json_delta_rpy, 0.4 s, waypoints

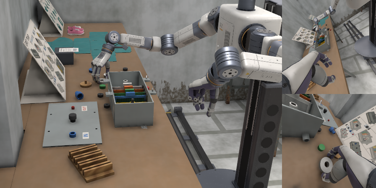R 649 -327 24, 0 0 -100, 72 69 0, 59, tips 15 10 124, 24 85 126, 6 84 125, -10 40 66, -22 39 60. L 380 481 220, 1 0 -100, -26 96 0, 35, tips 15 -22 125, 24 -71 125, 6 -72 126, -10 -40 66, -21 -39 59. Base. Camera 792 1525 752, -17 -90 -40, -98 18 3

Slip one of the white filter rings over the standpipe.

{"right": {"position": {"x": 0.0, "y": 0.0, "z": -8.0}, "rotation": {"roll": 0.0, "pitch": -0.1, "yaw": 0.0}, "grip": 0.49, "thumb": {"thumb_x": 0.0, "thumb_y": 7.0, "thumb_z": 0.0}, "index": {"index_x": 0.0, "index_y": -7.6, "index_z": 0.0}, "middle": {"middle_x": 1.0, "middle_y": -3.0, "middle_z": 0.0}, "ring": {"ring_x": 0.0, "ring_y": 0.1, "ring_z": -0.1}, "little": {"little_x": 0.7, "little_y": -0.2, "little_z": -0.4}}, "left": {"thumb": {"thumb_x": 0.2, "thumb_y": 0.2, "thumb_z": 0.0}, "index": {"index_x": 0.1, "index_y": -0.9, "index_z": 0.1}, "middle": {"middle_x": 0.0, "middle_y": 0.1, "middle_z": 0.0}, "ring": {"ring_x": -0.1, "ring_y": 0.0, "ring_z": 0.1}, "little": {"little_x": 0.3, "little_y": 0.0, "little_z": 0.0}}, "base": {"forward": 0.0, "left": 0.1, "turn_left": 0.0}}
